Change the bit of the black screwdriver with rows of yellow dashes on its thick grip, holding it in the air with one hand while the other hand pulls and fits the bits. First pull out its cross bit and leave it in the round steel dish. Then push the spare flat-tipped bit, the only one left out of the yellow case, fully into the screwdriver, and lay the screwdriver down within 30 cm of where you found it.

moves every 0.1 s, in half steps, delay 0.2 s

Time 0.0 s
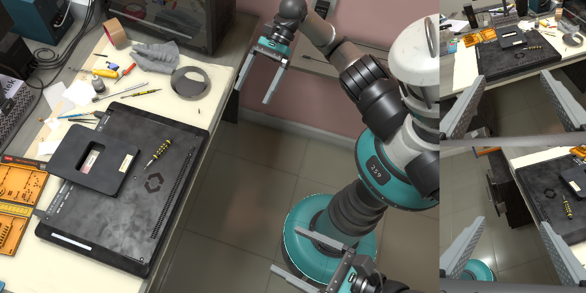C562 R516703393456557430424519563080e586719446 L528685291426543552558500582080e610713241

hold
R500494500 L500494500
R500482500e500482500 L500482500e500482500
R500466500e500466500 L500466500e502466500
R500454500e498456502 L500452500e498454498
R500452500e496456502 L500452500e496454498
R500456500e498456500 L500456500e498456500
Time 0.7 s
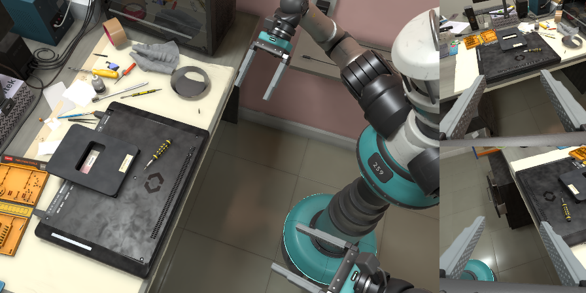C562 R516697393456557430424519563080e585715446 L528679291426542552558500582080e610709241

R500458500e500458500 L500458500e500458500
R500460500e502460500 L500460500e500460500
R500470500e508466496 L500472500e506468504
Re508482494 L500488500e508484504
hold
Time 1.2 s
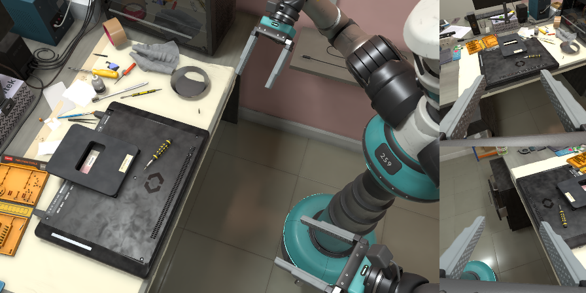C562 R516685393456557430424519563080e585703447 L528667291426543552558500582080e609697241

hold
hold
hold
R496496498494498500500
R492492494484498501500
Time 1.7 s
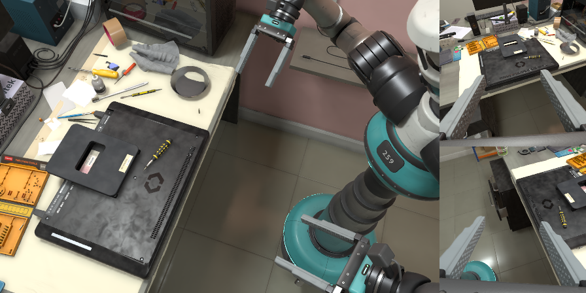C562 R516685393456557430424519563080e586701446 L528667291426543552558500582080e610695241

R487488489472496501500 L498502500502500498500
R483482483462494500500 L498504500504500496500
R479478481454492500500 L498506500506500496500
R477478481450492502500 L496508502506500496500
R477476483448492502500 L496510502506500496500
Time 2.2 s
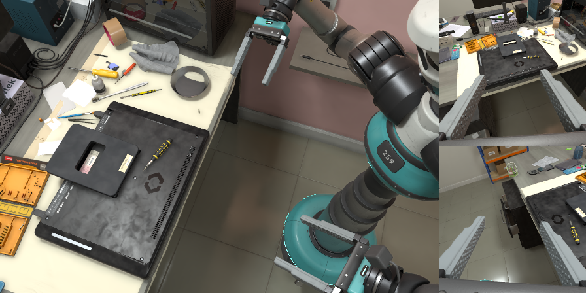C562 R513682390459539417422532553080e585706443 L527667291427543553558498582080e610695241

R477474483448492500500 L496510500506500494500
R477474485450492500500 L496512500508500494500
R477476487450494500500 L494512500510500492500
R474480491450496496500 L494514500510500492500
R468482495450498490500 L494516500510500492500
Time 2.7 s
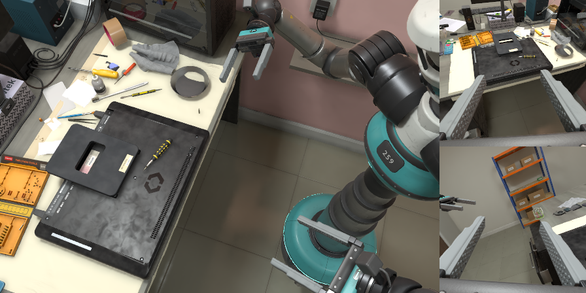C562 R507676386465499406418549530080e581717431 L527670292429544555558491581080e610696242

R464486500451500484500 L494518502512500489500
R460490504453502480500 L494516502512500489500
R458494508455502478500 L494516500512498489500
R458494510455502476500 L494518500512498489500
R456494510453502476500 L494516500512500489500
